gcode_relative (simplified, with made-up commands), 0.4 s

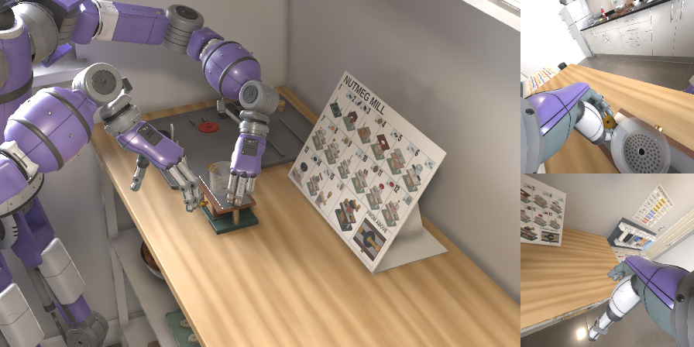R 457 -154 315, 0 0 -100, 100 0 0, 96, tips 15 -12 123, 21 106 124, 4 106 125, -13 107 122. L 443 191 90, -16 -4 -99, -29 96 1, 23, tips 14 -28 124, 24 -65 125, 6 -66 126, -10 -40 66. Base. Camera 1050 -1219 1120, -31 79 -54, 93 36 0

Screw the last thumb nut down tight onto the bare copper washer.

T2 G91 G1 X-0.4 Y-0.5 Z-0.5 A0.2 B0.0 C-27.9 S5.6
T2 M100 (thumb) 0.4 -6.8 -2.3
T2 M100 (index) -0.9 6.3 -1.9
T2 M100 (middle) 0.1 3.6 -2.3
T2 M100 (ring) 0.0 0.0 -4.9
